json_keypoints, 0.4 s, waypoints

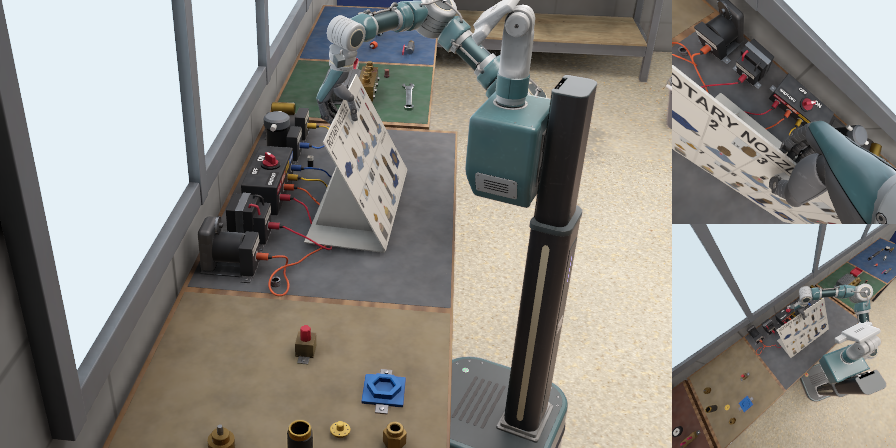R 442 103 249, -45 -17 -88, 82 31 -48, 29, tips 16 23 124, 21 67 125, 4 68 126, -13 66 121, -28 67 109. Base. Camera -463 1843 1128, 40 -75 -52, -88 -47 0
{"arm": {"points": [495.8, 123.8, 354.3, 422.0, 95.3, 260.8, 462.6, 110.7, 237.1], "thumb": [15.8, 22.8, 124.0], "index": [21.5, 66.9, 125.5], "middle": [3.7, 67.6, 125.6], "ring": [-12.6, 66.3, 121.3], "little": [-27.7, 67.2, 109.5]}, "base": [0.0, 0.0, 0.000]}

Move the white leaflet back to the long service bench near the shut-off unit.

{"arm": {"points": [495.2, 123.0, 355.8, 422.6, 95.2, 261.3, 462.2, 110.2, 238.7], "thumb": [15.1, 24.5, 124.2], "index": [21.4, 68.0, 125.5], "middle": [3.7, 67.3, 125.7], "ring": [-13.0, 68.5, 121.7], "little": [-27.7, 71.1, 109.3]}, "base": [0.0, -0.1, -0.001]}
